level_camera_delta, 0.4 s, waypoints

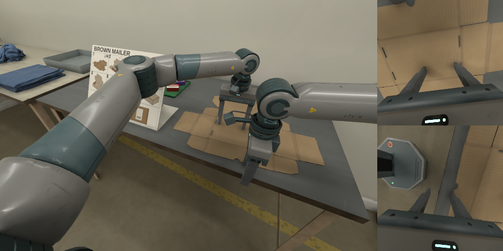R 179 425 293, -1 100 -1, 34 1 94, 62. L 184 423 533, 0 100 1, -94 0 34, 90. Base. Head 20 39. Camera 438, 0 63 78, 100 0 0

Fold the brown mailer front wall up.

R502486506500500500501 L499512500499500500501 B500500500
